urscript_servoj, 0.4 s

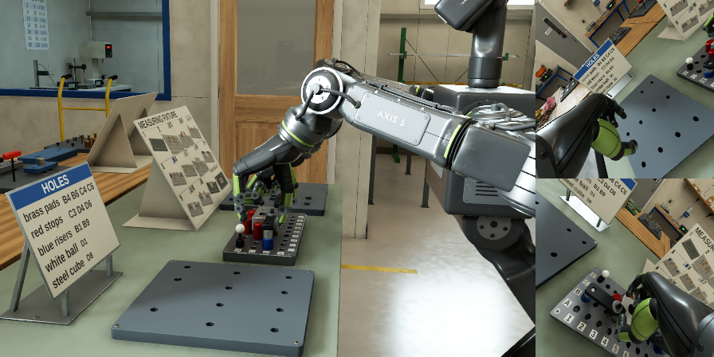R joints 105 9 -105 107 63 -77 100, 451 59 76, 1 0 -100, 100 8 1, 20, tips 16 22 107, 17 72 108, 6 44 67, -10 42 60, -22 40 54. L joints 83 89 -66 117 85 -70 20, 423 386 156, 0 0 -100, -99 17 0, 28, tips 15 -17 124, 15 -77 125, 6 -43 75, -10 -40 66, -22 -39 60. Torso joints 408. Base. Camera 296 1172 399, 14 -96 -22, -99 -15 2
servoj([1.8413, 0.1597, -1.8297, 1.8681, 1.0971, -1.3472, 1.7417]) # right
rq_move(201) # right
set_thumb([0.016, 0.022, 0.107]) # right
set_index([0.017, 0.072, 0.108]) # right
set_middle([0.006, 0.044, 0.067]) # right
set_ring([-0.010, 0.042, 0.060]) # right
set_little([-0.022, 0.040, 0.054]) # right
servoj([1.4530, 1.5522, -1.1547, 2.0464, 1.4903, -1.2264, 0.3473]) # left
rq_move(180) # left
set_thumb([0.015, -0.017, 0.124]) # left
set_index([0.015, -0.077, 0.125]) # left
set_middle([0.006, -0.043, 0.075]) # left
set_ring([-0.010, -0.040, 0.066]) # left
set_little([-0.022, -0.039, 0.060]) # left
set_torso([0.408])
set_base([0.000, 0.000, 0.0000])

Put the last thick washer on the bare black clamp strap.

servoj([1.8938, 0.4257, -1.8517, 2.0031, 1.1059, -1.2150, 1.5173]) # right
rq_move(200) # right
set_middle([0.006, 0.044, 0.073]) # right
set_ring([-0.010, 0.040, 0.065]) # right
set_little([-0.021, 0.038, 0.058]) # right
servoj([1.4532, 1.5515, -1.1547, 2.0465, 1.4895, -1.2268, 0.3481]) # left
set_index([0.016, -0.078, 0.125]) # left
set_little([-0.021, -0.039, 0.060]) # left
set_base([0.000, 0.000, -0.0001])
